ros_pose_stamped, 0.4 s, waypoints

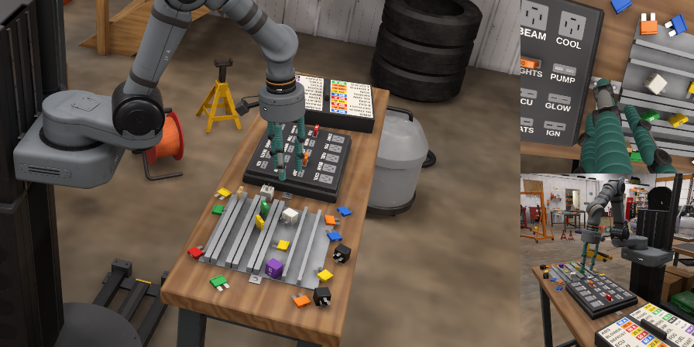R 540 30 86, 18 -3 -98, 73 -67 15, 44. Base. Camera 499 -1274 927, -1 83 -55, 99 8 11
pose: {position: {x: 0.5396, y: 0.0299, z: 0.0858}, orientation: {x: 0.911, y: 0.402, z: 0.076, w: 0.049}}
gripper: {position: 0.0444}
base: {forward: 0.0000, left: 0.0000, turn_left: 0.000}

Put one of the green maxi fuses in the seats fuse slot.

pose: {position: {x: 0.5172, y: -0.0447, z: 0.0676}, orientation: {x: 0.885, y: 0.465, z: 0.007, w: 0.006}}
